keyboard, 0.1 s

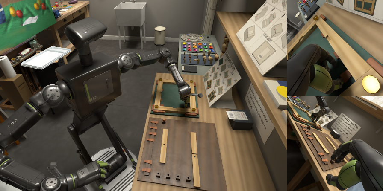R -205 774 440, 41 86 30, 70 -51 50, 36, tips 15 22 124, 24 72 125, 6 72 125, -10 40 66, -22 39 59. L 287 899 1039, 0 100 0, -33 0 -94, 17, tips 14 -24 124, 16 -69 125, 6 -43 73, -10 -40 66, -21 -39 59. Base. Camera 926, -2 61 79, 100 3 0

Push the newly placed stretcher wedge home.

R> x1 L> a1 index -1 -1 0
